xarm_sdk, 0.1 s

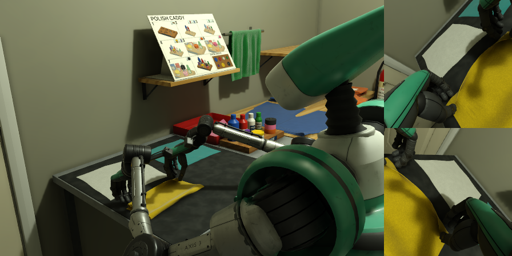R 677 -92 830, 2 0 -100, 93 37 2, 15, tips 15 32 125, 21 62 125, 4 62 125, -13 62 122, -28 64 109. L 664 110 829, 3 -1 -100, -97 25 -3, 15, tips 15 -32 125, 21 -62 125, 4 -62 125, -13 -62 122, -28 -64 110. Base. Camera -153 670 1365, 67 -68 -30, -72 -69 -3
right.set_servo_cartesian([677.2, -91.5, 829.9, 178.9, 0.4, 111.9])
right.set_gripper_position(130)
right.move_thumb(15.0, 32.0, 124.5)
right.move_index(21.2, 61.7, 125.3)
right.move_middle(4.0, 61.5, 125.1)
right.move_ring(-12.6, 62.3, 121.7)
right.move_little(-27.8, 64.0, 109.4)
left.set_servo_cartesian([663.9, 109.8, 828.5, -178.5, 0.0, -104.6])
left.set_gripper_position(132)
left.move_thumb(15.0, -32.0, 124.6)
left.move_index(20.6, -61.7, 125.4)
left.move_middle(3.8, -62.1, 125.2)
left.move_ring(-12.7, -62.3, 121.8)
left.move_little(-27.9, -64.4, 109.6)
base.move(0.0, 0.0, 0.0)

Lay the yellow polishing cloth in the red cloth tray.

right.set_servo_cartesian([678.5, -91.6, 835.1, 178.9, 0.4, 111.9])
right.set_gripper_position(171)
right.move_thumb(15.0, 29.1, 124.5)
right.move_index(20.8, 64.3, 125.4)
right.move_middle(4.0, 65.3, 125.2)
right.move_ring(-12.6, 65.0, 121.7)
right.move_little(-27.8, 67.8, 109.5)
left.set_servo_cartesian([665.2, 109.8, 833.7, -178.4, 0.0, -104.6])
left.set_gripper_position(162)
left.move_thumb(14.9, -28.7, 124.2)
left.move_index(20.6, -65.0, 125.4)
left.move_middle(4.3, -64.8, 125.2)
left.move_ring(-12.7, -65.6, 121.8)
left.move_little(-27.9, -67.1, 109.1)
base.move(0.1, -0.1, 0.0)
